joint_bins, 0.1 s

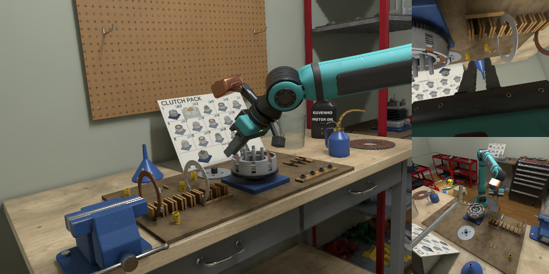R joints -36 -7 104 -25 44 41, 641 337 148, 69 14 -71, -15 99 5, 16. Camera 3 968 361, 75 -64 -19, -66 -75 -8

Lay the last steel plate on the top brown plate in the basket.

124 133 121 126 139 136 37
